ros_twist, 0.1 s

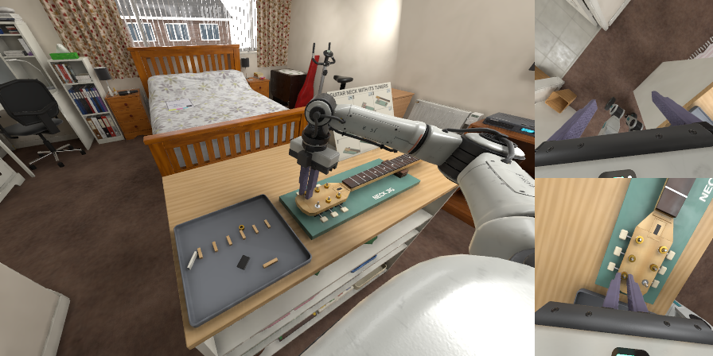R 440 -381 67, 0 0 -100, -99 -15 0, 15. L 439 322 202, 0 0 -100, 74 -68 0, 128. Base. Camera 142 -46 466, 66 -42 -62, -54 -84 0

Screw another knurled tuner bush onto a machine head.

right_twist: {linear: {x: 0.012, y: -0.001, z: 0.000}, angular: {x: -0.02, y: 0.00, z: -2.20}}
right_gripper: {position: 0.000}
left_twist: {linear: {x: 0.000, y: 0.000, z: 0.000}, angular: {x: 0.00, y: 0.00, z: 0.00}}
left_gripper: {position: 0.128}
cmd_vel: {linear: {x: 0.000, y: 0.000}, angular: {z: 0.00}}
